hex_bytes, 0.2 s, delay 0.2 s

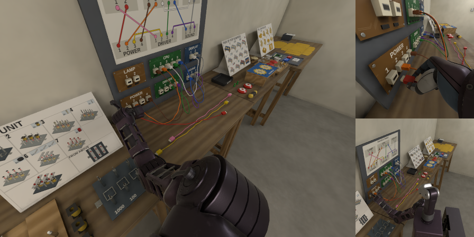R -237 510 592, -45 72 53, 75 -2 66, 6, tips 14 27 104, 13 53 105, 6 38 53, -9 36 47, -18 35 42. Base. Head -63 43. Camera 1478, 0 68 73, 100 0 0

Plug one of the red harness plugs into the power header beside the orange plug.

8027F3809800800800FFF7E77738347E4881835800800800800800800800800800800800800800800
